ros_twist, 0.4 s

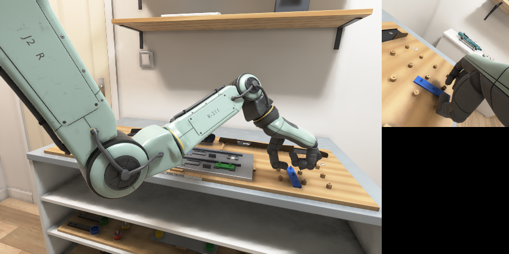R 695 -74 46, 13 -6 -99, 66 -74 13, 12, tips 22 34 129, 23 79 130, 8 53 90, -14 48 79. Base. Camera 157 -350 312, 55 79 -27, 82 -57 3

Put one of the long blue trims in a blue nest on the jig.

twist: {linear: {x: 0.011, y: 0.003, z: -0.011}, angular: {x: 0.00, y: 0.00, z: 0.00}}
gripper: {position: 0.012}
thumb: {thumb_x: 0.000, thumb_y: 0.000, thumb_z: 0.000}
index: {index_x: 0.000, index_y: 0.000, index_z: 0.000}
middle: {middle_x: 0.000, middle_y: 0.000, middle_z: 0.000}
ring: {ring_x: 0.000, ring_y: 0.000, ring_z: 0.000}
cmd_vel: {linear: {x: 0.000, y: 0.000}, angular: {z: 0.000}}
